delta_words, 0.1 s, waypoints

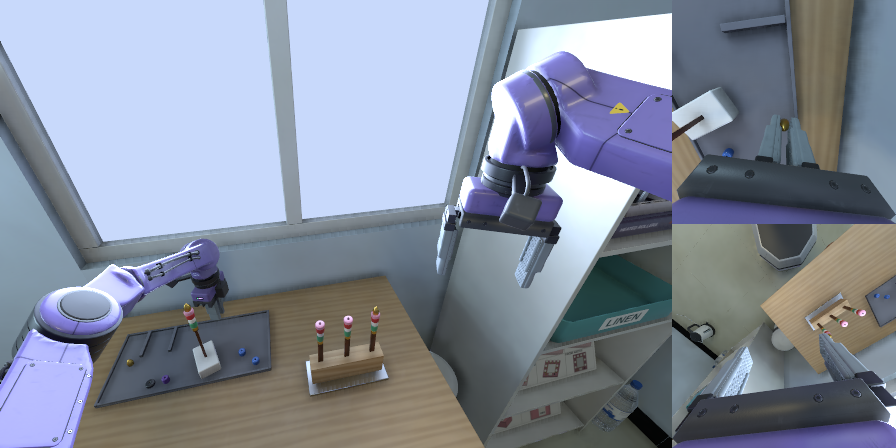R 202 250 301, 0 100 0, -97 0 25, 94. L -346 640 569, -1 100 0, 7 0 100, 13. Base. Camera 699, 0 51 86, 100 0 0

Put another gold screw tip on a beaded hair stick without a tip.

R right 1 L right 86 up 44 near 10 ccw 13 close 13 B500500500
